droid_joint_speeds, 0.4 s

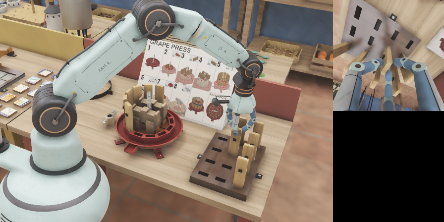R joints 48 41 81 7 53 -52, 382 -436 147, 0 0 -100, 100 0 0, 28, tips 0 -21 147, 19 11 146, -19 11 146. Torso joints 291. Base. Camera -660 -647 946, 74 35 -58, 44 -90 2

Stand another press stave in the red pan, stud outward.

[0.00, 0.00, 0.00, 0.00, 0.00, 0.00, 0.89, 0.000, -0.002, 0.000, -0.010, -0.007, 0.000, 0.010, -0.007, 0.000, 0.000, 0.000, 0.000, 0.000]
